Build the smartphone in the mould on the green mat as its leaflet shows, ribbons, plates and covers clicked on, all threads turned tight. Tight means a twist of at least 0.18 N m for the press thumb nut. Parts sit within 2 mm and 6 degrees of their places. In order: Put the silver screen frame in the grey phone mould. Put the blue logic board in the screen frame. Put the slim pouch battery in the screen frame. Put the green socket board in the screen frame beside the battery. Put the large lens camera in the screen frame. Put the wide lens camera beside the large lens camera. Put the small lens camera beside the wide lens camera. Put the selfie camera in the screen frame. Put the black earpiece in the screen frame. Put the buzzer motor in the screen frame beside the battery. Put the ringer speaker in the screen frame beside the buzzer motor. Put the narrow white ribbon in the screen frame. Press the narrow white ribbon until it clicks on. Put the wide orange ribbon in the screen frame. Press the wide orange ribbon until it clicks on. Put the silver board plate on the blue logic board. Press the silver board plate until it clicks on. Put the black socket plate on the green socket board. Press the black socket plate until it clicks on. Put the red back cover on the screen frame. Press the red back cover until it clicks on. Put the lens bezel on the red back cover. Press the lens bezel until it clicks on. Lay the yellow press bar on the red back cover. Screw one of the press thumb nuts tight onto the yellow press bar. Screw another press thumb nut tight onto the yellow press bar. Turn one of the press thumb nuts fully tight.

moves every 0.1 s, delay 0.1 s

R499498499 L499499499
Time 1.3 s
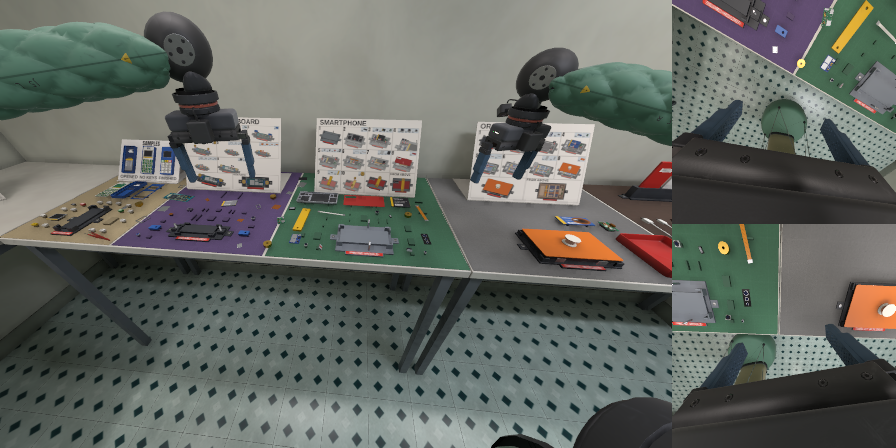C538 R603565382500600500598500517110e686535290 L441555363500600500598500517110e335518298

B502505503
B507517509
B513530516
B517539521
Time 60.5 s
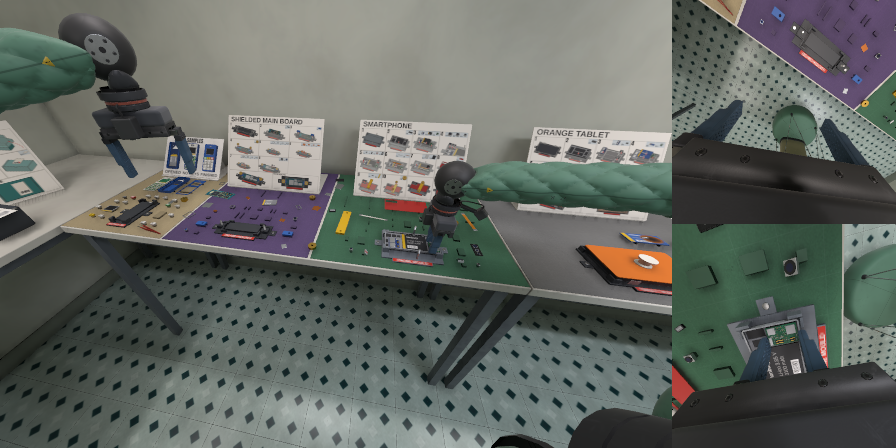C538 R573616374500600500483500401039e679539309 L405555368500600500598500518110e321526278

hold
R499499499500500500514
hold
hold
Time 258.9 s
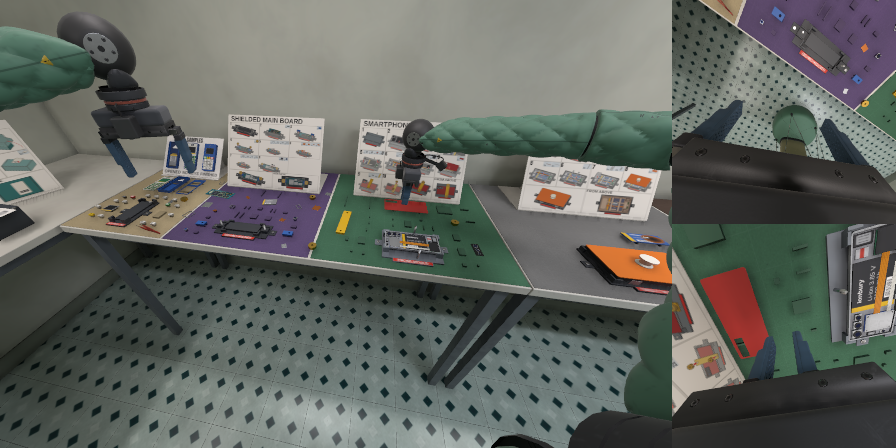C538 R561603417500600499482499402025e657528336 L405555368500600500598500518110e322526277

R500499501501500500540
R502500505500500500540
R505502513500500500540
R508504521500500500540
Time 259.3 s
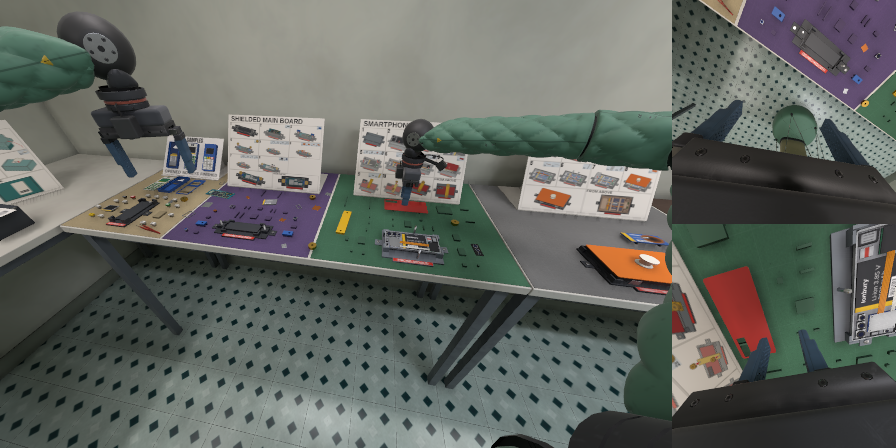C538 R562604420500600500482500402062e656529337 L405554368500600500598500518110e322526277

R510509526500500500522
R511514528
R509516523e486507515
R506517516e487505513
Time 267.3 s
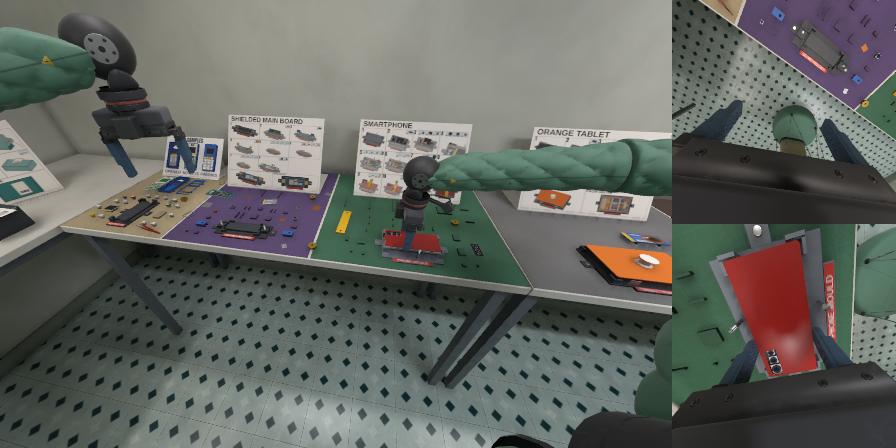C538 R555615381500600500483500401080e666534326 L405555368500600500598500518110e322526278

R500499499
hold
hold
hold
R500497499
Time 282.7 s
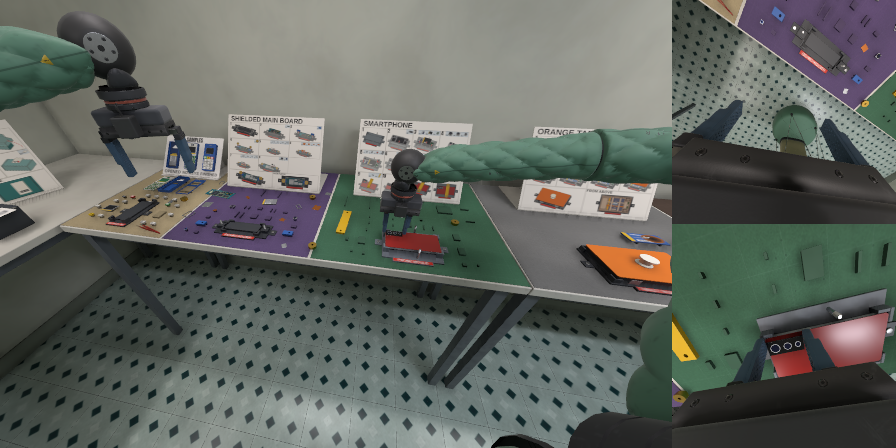C538 R548614390499600501598501482051e659531334 L405554368500600500598500518110e322526278

hold
hold
R500499499500500500512
hold
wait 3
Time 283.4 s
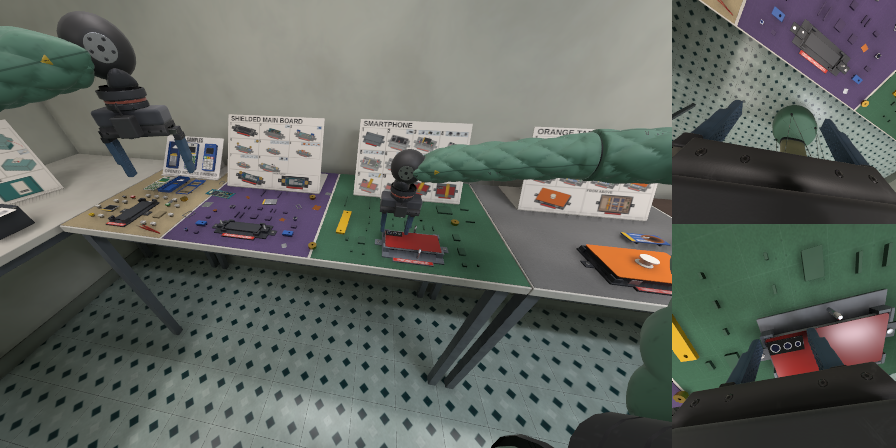C538 R548614390499600501598501482063e659531334 L405554368500600500598500518110e322526278

hold
R500497499
R500496498500500500460
R500495496500500500460
R499495494500500500460
R499497494500500500460
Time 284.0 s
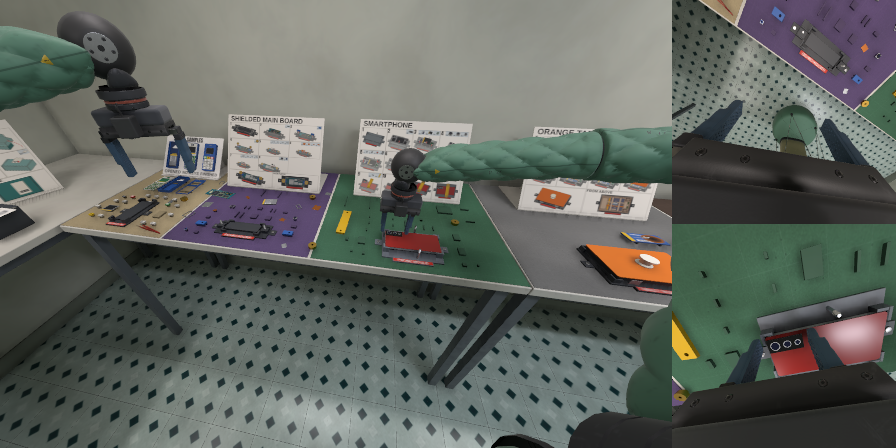C538 R548613389499600501598501482044e660531334 L405554368500600500598500518110e322526278

R500499495500500500467
R500501497
R500503499
R500506499
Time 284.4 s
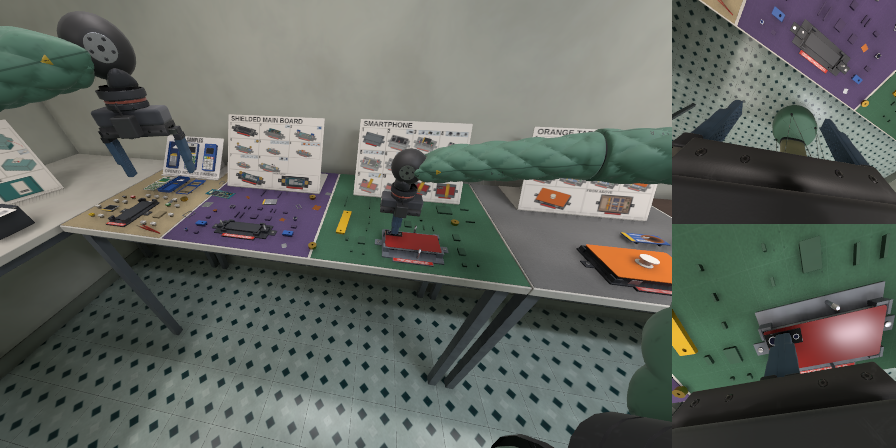C538 R548614387499600500598501482000e660532334 L405554368500600500598500518110e322526278

R500507499
R500507499
R500505499
R500502499
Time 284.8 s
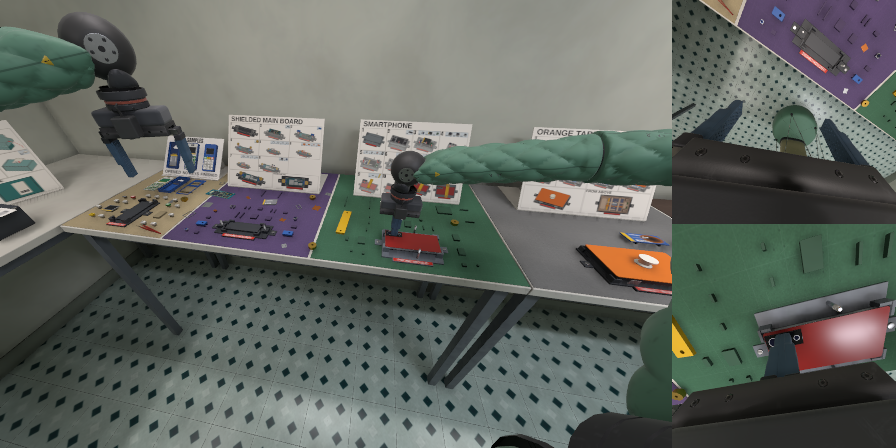C538 R548615388499600501598501482000e660532334 L405554368500600500598500518110e322526278

R500498499e497497503
R500497499
hold
hold
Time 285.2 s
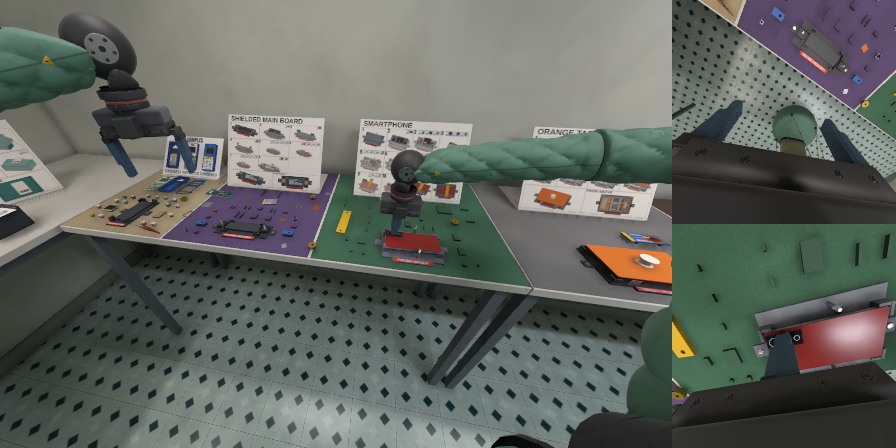C538 R548614387499600500598501482000e660531334 L405555368500600500598500518110e322526278

R500495499
R497492501
R490490506500501500500
R482489513500501499538
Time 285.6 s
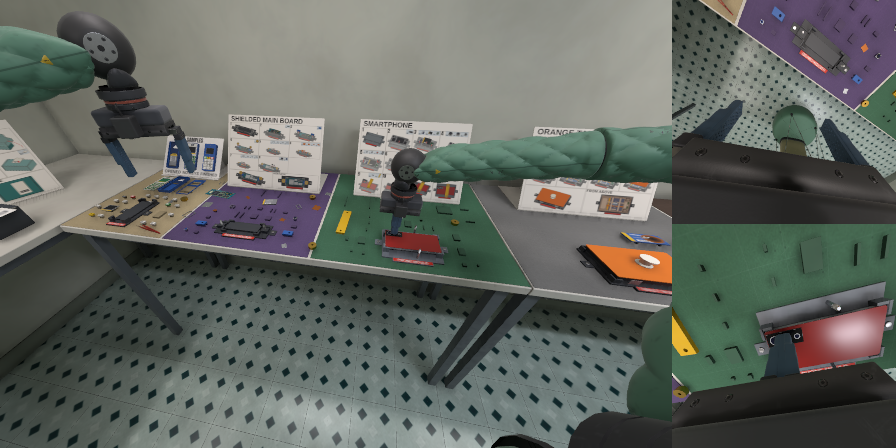C538 R547613388499600500598501482000e659530334 L405554368500600500598500518110e322526278

R471490521500502499500
R461491527500502500500e459491535
R453494533500502500500e451491539
R450497535500503500500e445494540
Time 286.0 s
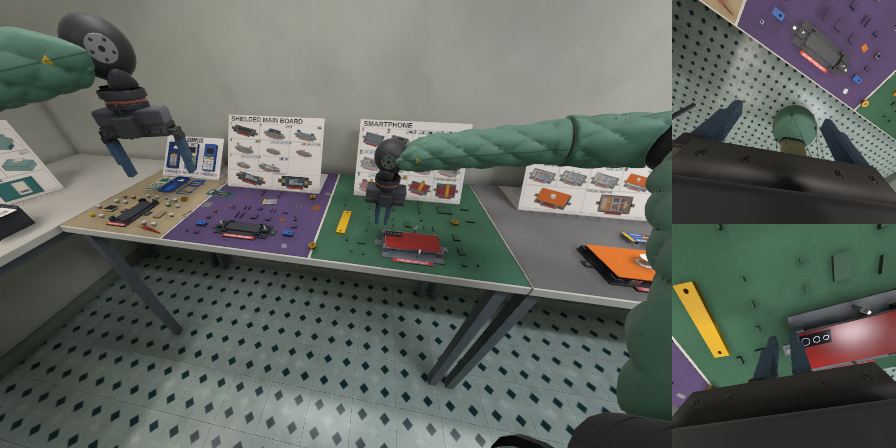C538 R533609398500600500598500479037e642525348 L405554368500600500598500518110e322526278

R454503532e449499535
R461508528501502501500
R473511520
R482512513501501501500
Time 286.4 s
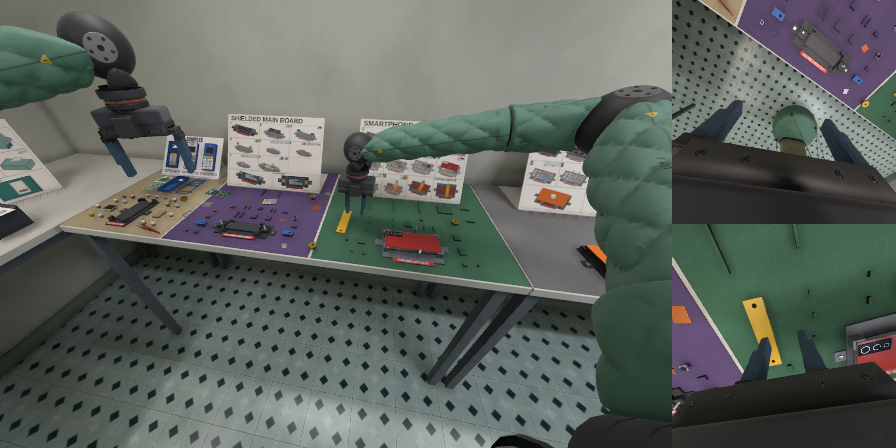C538 R515611412500600500597500476038e625526359 L406554368500600500598500518110e322526277

R492511506
R498508502
hold
hold
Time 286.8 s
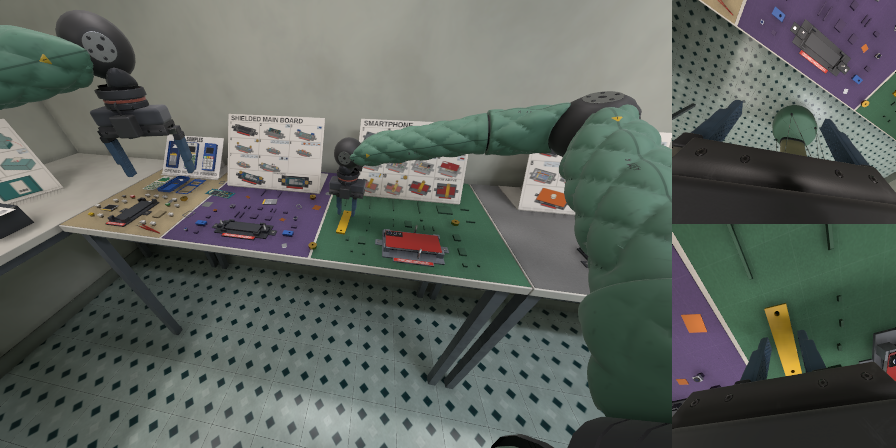C538 R511616414499600500597501475038e622528361 L406554368500600500598500518110e322526277

R501499499
hold
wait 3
R502499500
hold
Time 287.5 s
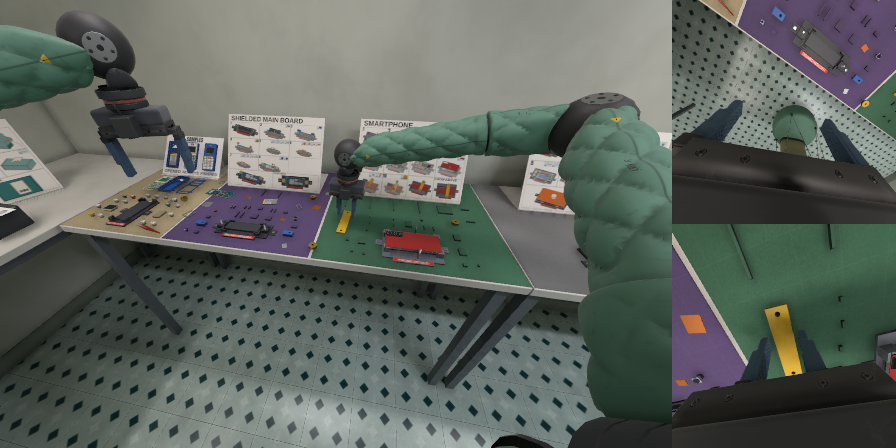C538 R511616414499600500597501475038e623528361 L406554368500600500598500518110e322526277

R502499499
hold
hold
R500498496
R499499493
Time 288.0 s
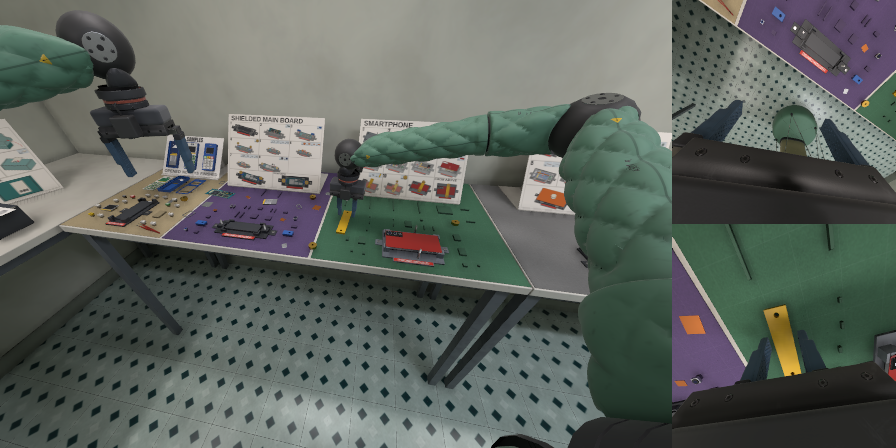C538 R512616414499600500597501475038e623528361 L406554368500600500598500518110e322526277

R498500491
R498502490
R499503492
R500504494
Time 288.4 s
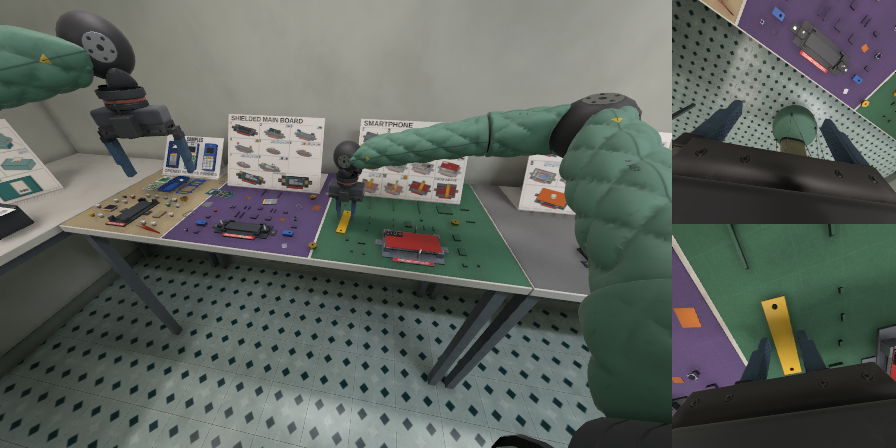C538 R510616411499600500597501475038e623528361 L406554368500600500598500518110e322526277

R500505497
R501506499e492504505
R501505499
R501502499500500500496
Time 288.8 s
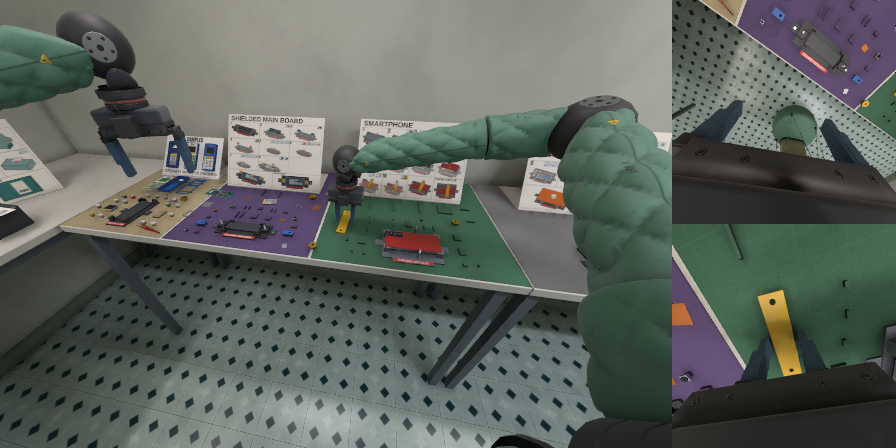C538 R510619410499600500597501475038e623529361 L406554368500600500598500518110e322526277

hold
hold
R501499499500500500496
hold
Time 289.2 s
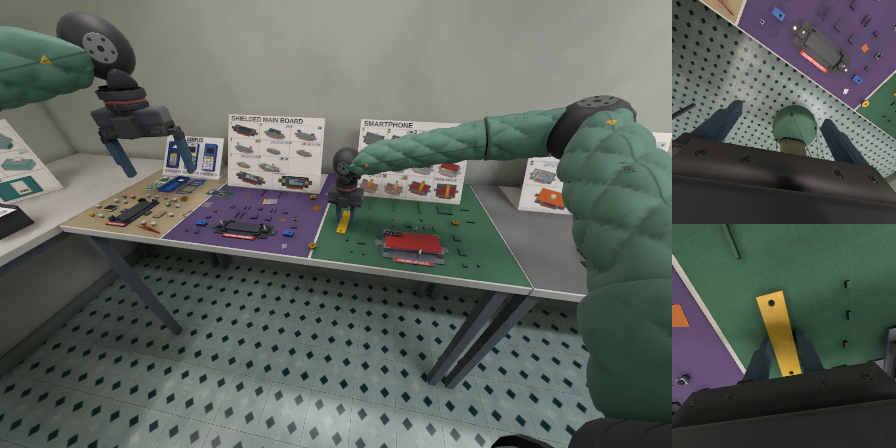C538 R510620410500600500597500475030e622529362 L406555368500600500598500518110e322526277

R501499499500500500496
hold
R501498500500500500496
hold
hold
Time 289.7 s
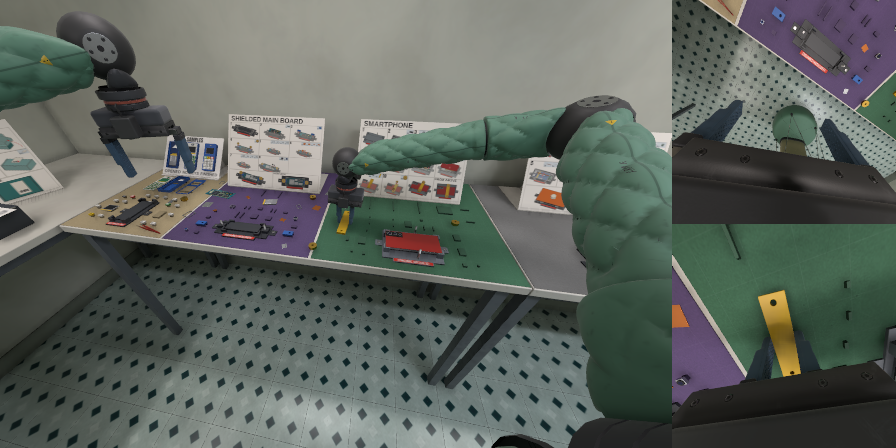C538 R510620410500600500597500475029e622529362 L406555368500600500598500518110e322526277

hold
R501495499
R501490499
R502482498
R504477497
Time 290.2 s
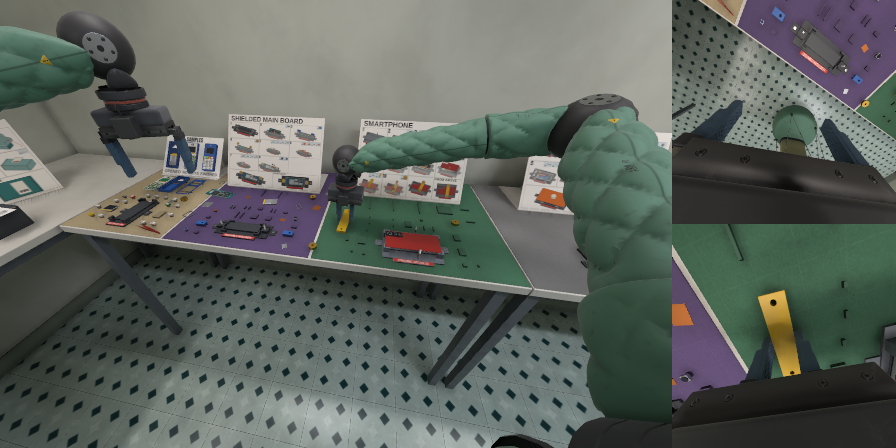C538 R510617410500600500597500475029e623527361 L406555368500600500598500518110e322526277

R511474493
R519474489500499500500
R530479482e524494484
R540486477500499500500e533497478
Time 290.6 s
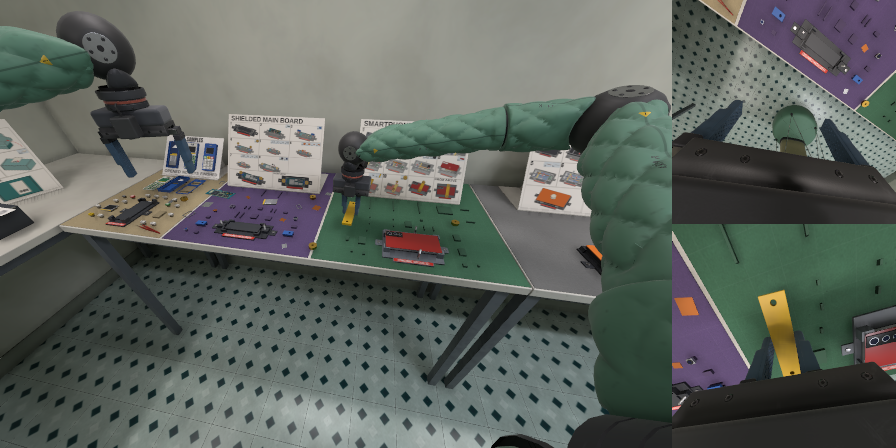C538 R518607405500600500597500476029e631523355 L406555368500600500598500518110e322526277

R548492473500498500500e542504472
R553497470e546509468
R555500468499498500500e547512464
R555500468499498500500e544513462
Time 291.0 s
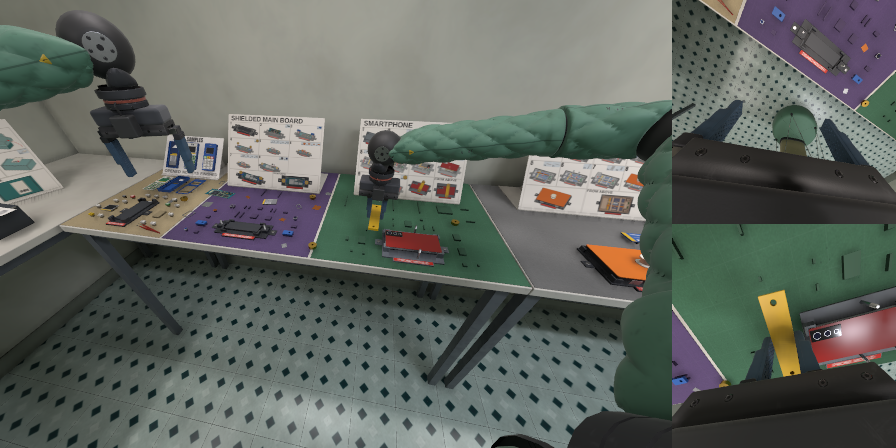C538 R539605393499600501598501479029e652526340 L406554368500600500598500518110e322526277

R551501470500498500500e540516462
R547502472500498499500e536516463
R538504478e526514471
R529504483e518510478
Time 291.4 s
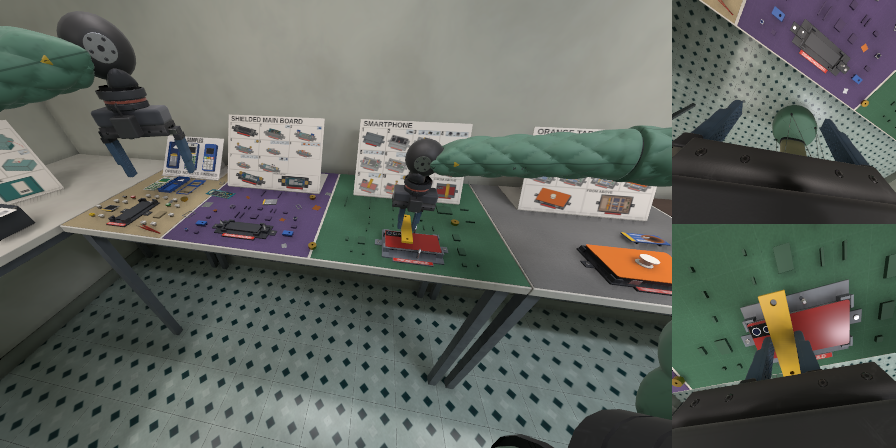C538 R559607382499600501598501481029e669532322 L405554368500600500598500518110e321526278

R517504489499499500500e510507488
R508504494
hold
R500499499
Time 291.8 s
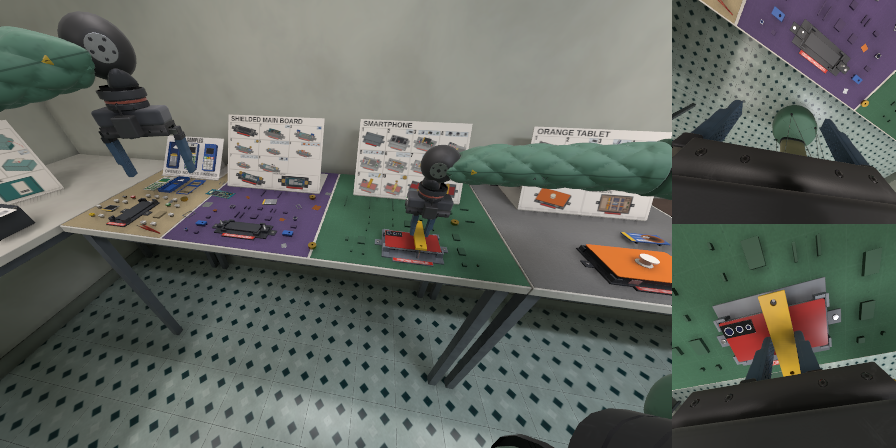C538 R564609379499600500598501482029e673534318 L405554368500600500598500518110e321526278

hold
hold
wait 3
R498498499
hold
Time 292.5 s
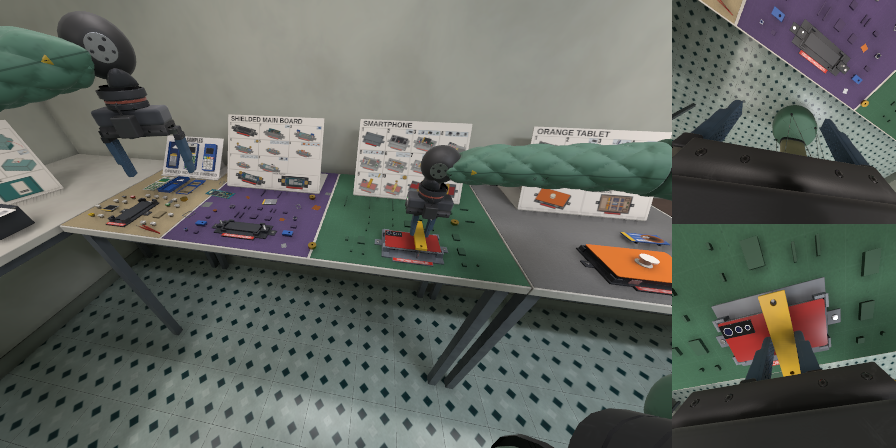C538 R564609379499600500598501482029e673534318 L405554368500600500598500518110e322526278

hold
hold
R500500499
R499501499
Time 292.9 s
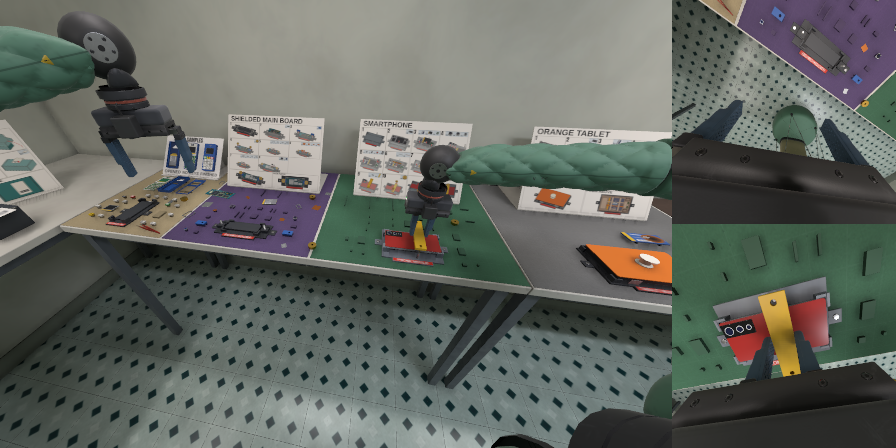C538 R563609379499600500598501482029e673534318 L405554368500600500598500518110e322526278

R499500499501499500500
hold
hold
R500499499
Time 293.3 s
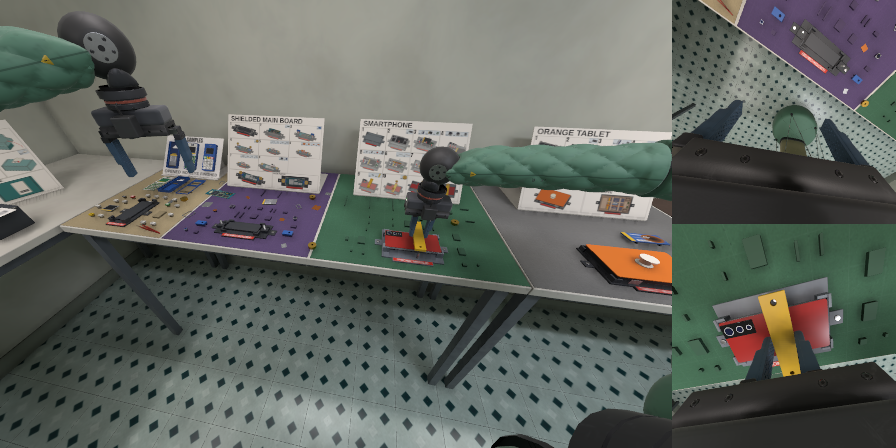C538 R563609379499600501599501483029e673534318 L405554368500600500598500518110e322526278

hold
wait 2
R500498499
R501498499
hold
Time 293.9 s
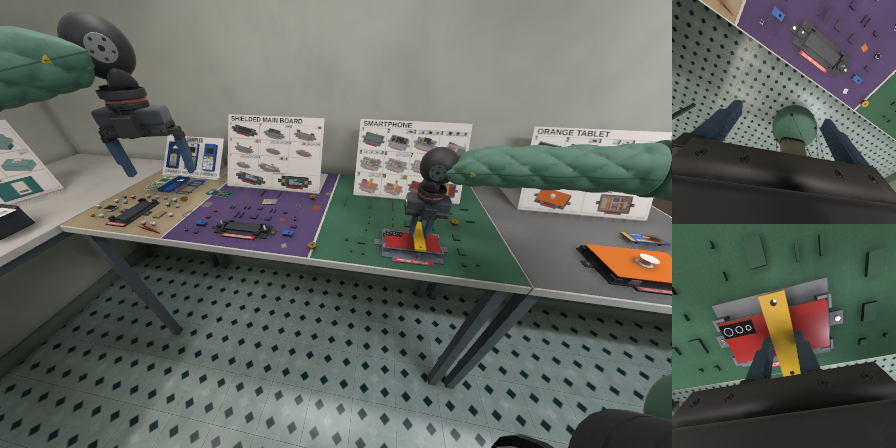C538 R563609379499600501599501483029e673535318 L405554368500600500598500518110e322526278

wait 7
R500498499500501499500
R500500499
R499502499500500500500
R499504499
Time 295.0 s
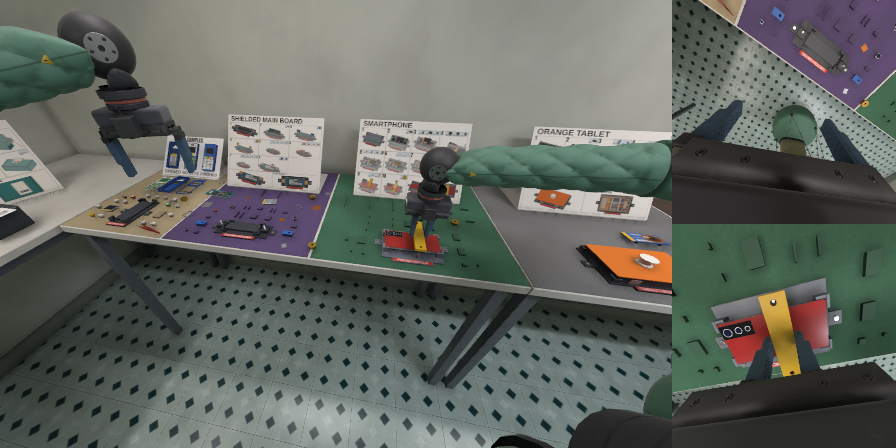C538 R564610379500600501598500482029e673535318 L405554368500600500598500518110e322526278

R500504499
R500504499
R500503499
R500503499
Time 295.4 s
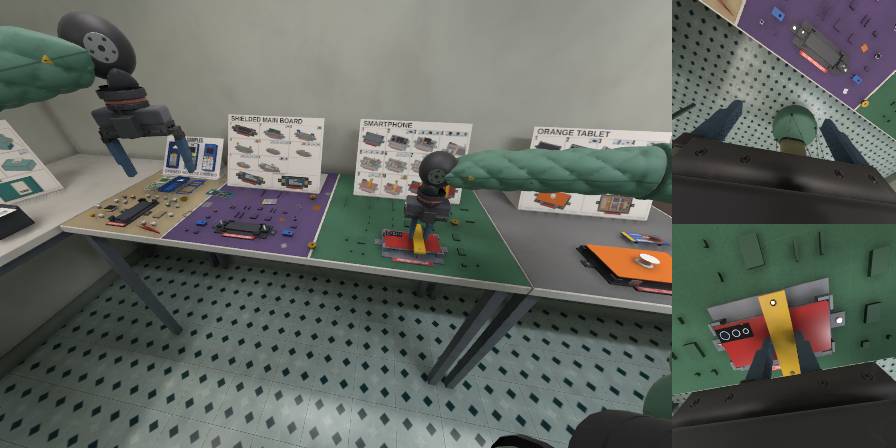C538 R564612379500600500598500482029e673536318 L405554368500600500598500518110e322526278

R500504499
R500505499
hold
R500498499
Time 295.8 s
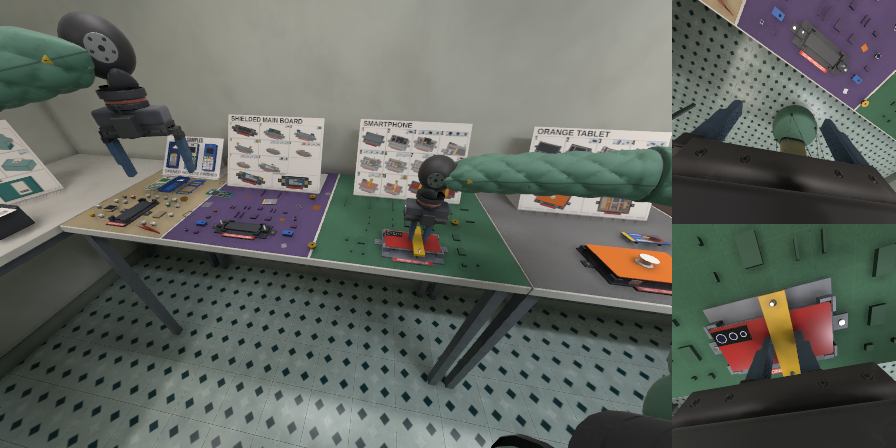C538 R564614379500600501598500482029e673536319 L405554368500600500598500518110e322526278

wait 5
R500499499500500500513
hold
hold
hold
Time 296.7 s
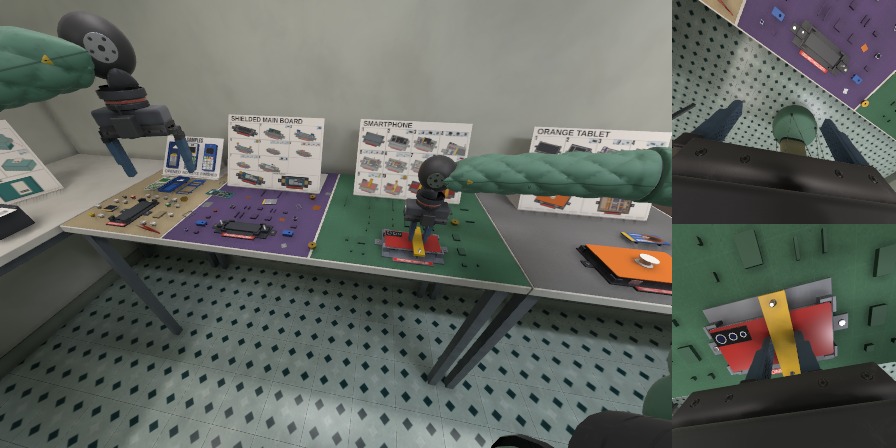C538 R564614379500600500598500483042e673536319 L405554368500600500598500518110e322526278

hold
hold
R500494499
R501491499
R506488503500499500500
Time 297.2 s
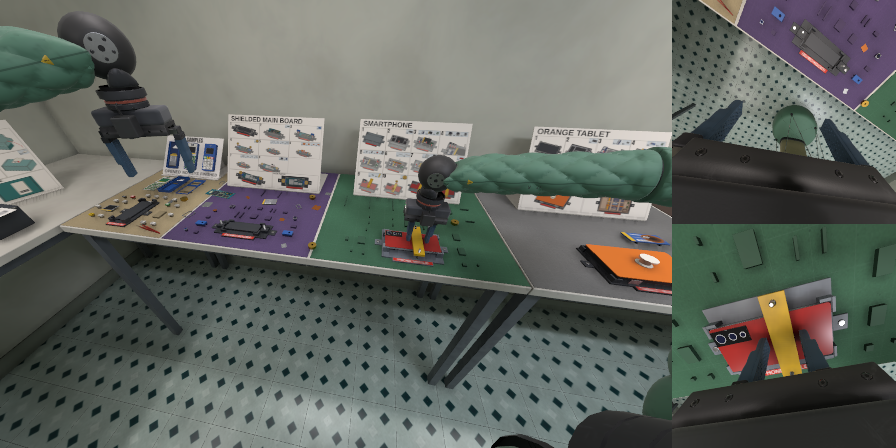C538 R564613379500600500598500483042e673536318 L405554368500600500598500518110e322526278

R512486508500498500500
R522486515500496500500
R531488521500495500491
R540491528500493500500e507504490
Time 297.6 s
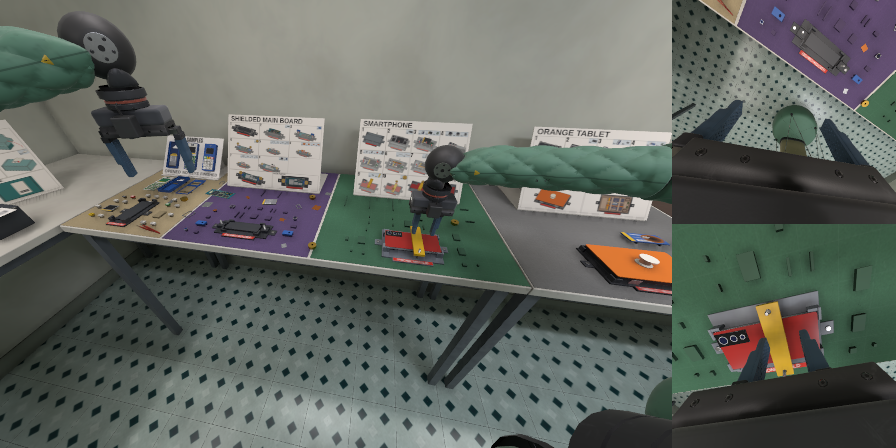C538 R569609383500600500599500486042e675537315 L405554368500600500598500518110e322526278

R546496532500492500500e505504492
R548498534500492499500e504503494
R548500534501491499500e502504497
R542504530501492499500e501503499
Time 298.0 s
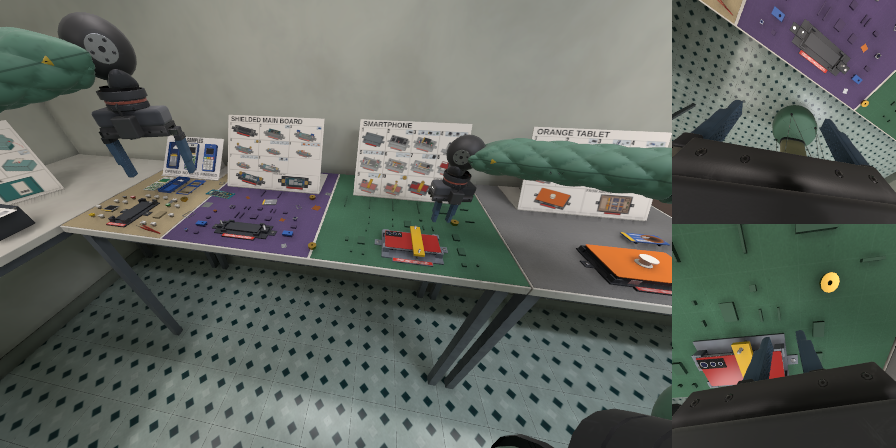C538 R591607399499600500600501499033e679539308 L405554368500600500598500518110e321526278

R534509524500494500500
R524511517500496500500
R514511511501497499500
R507510505
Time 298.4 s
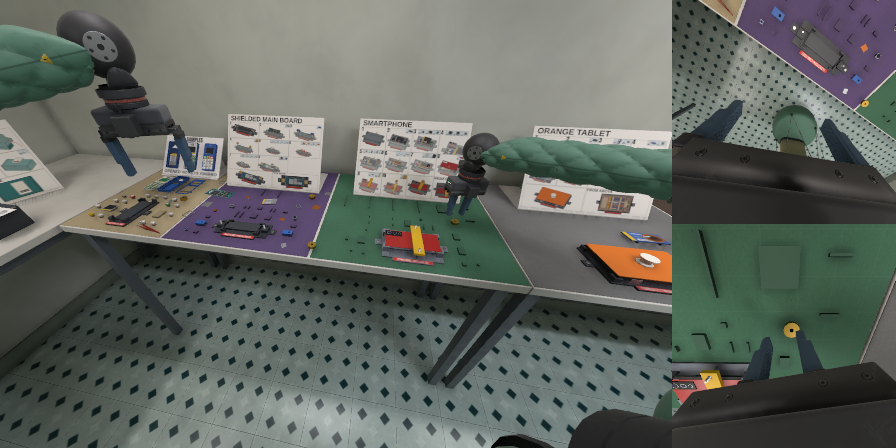C538 R604611409499600500600501507033e680541308 L405554368500600500598500518110e321526278

R502508501
hold
hold
R499498499
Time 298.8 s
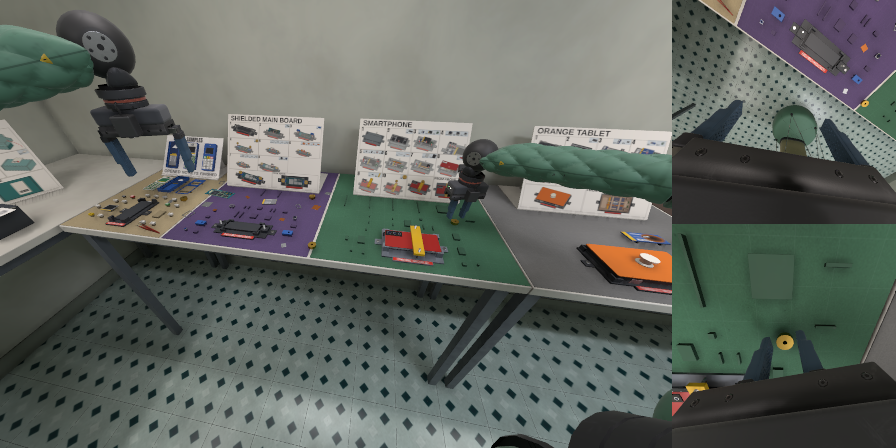C538 R605614410500600500600500508033e680542308 L405554368500600500598500518110e321526278

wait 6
R499497499
hold
hold
hold
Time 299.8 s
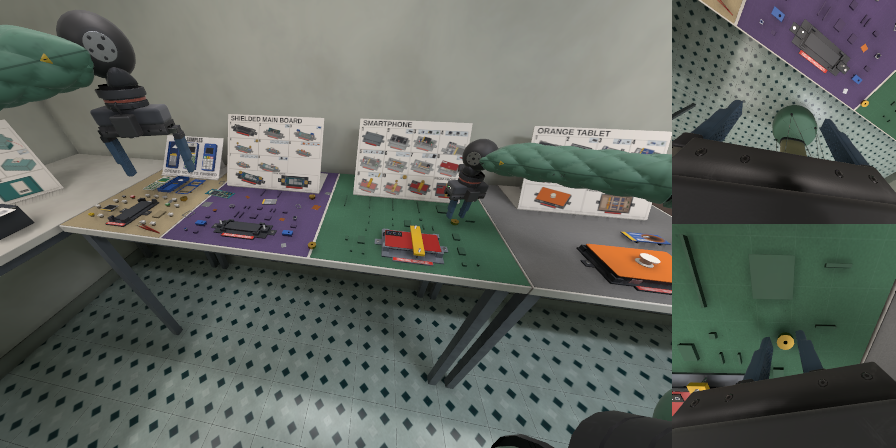C538 R605614410500600500600500508033e680542308 L405554368500600500598500518110e321526278

R499500496
R499501493
R500502492
R500503494
R500506496
